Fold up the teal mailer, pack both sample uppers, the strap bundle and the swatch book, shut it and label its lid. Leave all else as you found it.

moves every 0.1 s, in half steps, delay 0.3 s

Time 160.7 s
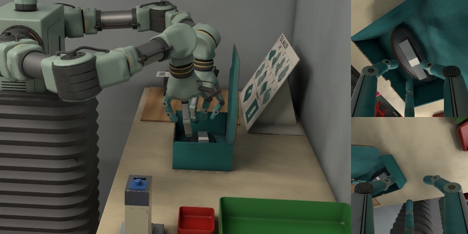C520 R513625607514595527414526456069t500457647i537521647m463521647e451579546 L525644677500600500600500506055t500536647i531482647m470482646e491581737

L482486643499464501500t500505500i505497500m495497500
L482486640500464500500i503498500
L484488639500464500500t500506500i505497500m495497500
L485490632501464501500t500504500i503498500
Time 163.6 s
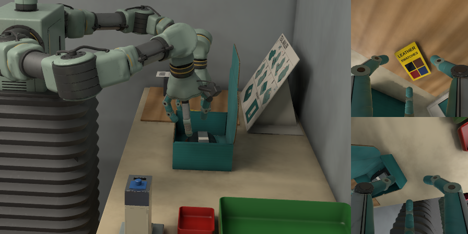C520 R514625607514595527414525456069t500457647i537521647m463521647e451579546 L524663743500600500543500590099t500558647i550471647m450471647e469593787

hold
Lt500494500i496502500m504502500
Lt500493500i495502500
Li495502500m505502500
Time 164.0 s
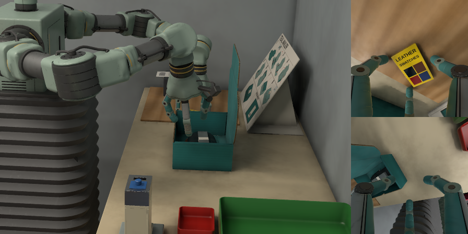C520 R513625607514595527414526456069t500457647i537521647m463521647e451579546 L524667743500600500543500590100t500558647i550471647m450471646e469596787

Lt500498500i495502500m505503500
L499506501i495503500m505503500
Lm505503500
Lt500504500i499500501m505503501
L497506503m505503501
Lm505503501
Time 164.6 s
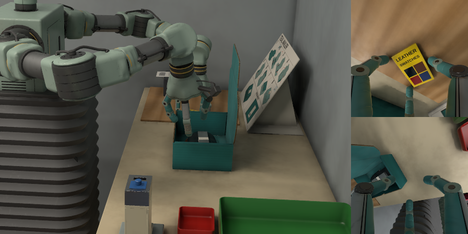C520 R513625607514595527414526456069t500457647i537521647m463521647e451579546 L524667743500600500543500590092t500552646i549472646m453473646e469596787

Lt500501500
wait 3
Lt500499500m501500500
Lt500492500i490505500m509505499
Lt500485499i481510498m517510497
Lt500481498i475514497m524514495
Lt500481497i475514496m521512495
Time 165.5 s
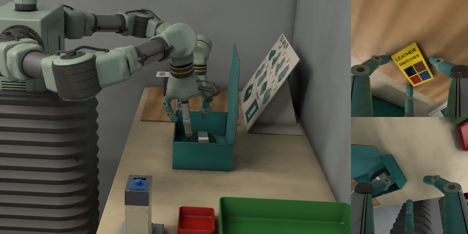C520 R513625607514595527414526456069t500457647i537521647m463521647e451579546 L524667743500600499543501590093t500556647i549472646m455474647e469596787

Lt500479496i483511496m517512495
Lt500478496i490509497m513514495
Li496510498m506515497
L497498500i499511499m503516497
